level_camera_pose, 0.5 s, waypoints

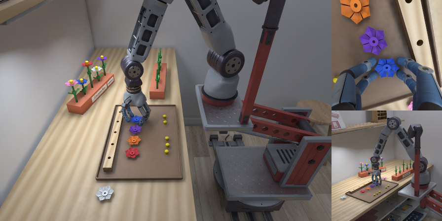R -125 639 781, 0 100 0, -93 0 36, 45, tips 18 -31 147, 18 31 147, -18 31 147, -18 -31 147. Base. Camera 658, 1 60 80, 100 -1 0
R469660445500600500407500536045t500500500i500500500m500500500r500500500 B500500500

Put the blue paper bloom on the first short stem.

R469660445500600500407500536030t500509500i500492500m500491500r500509500
